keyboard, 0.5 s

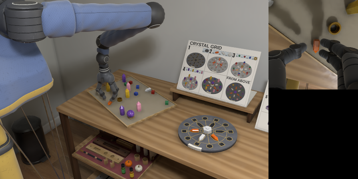R -228 925 1593, 1 100 0, 95 -1 -32, 31, tips 0 -27 176, 15 26 178, -15 26 178. Base. Camera 981, -3 48 87, 100 7 0

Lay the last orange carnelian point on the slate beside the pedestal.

> d6 f6 s3
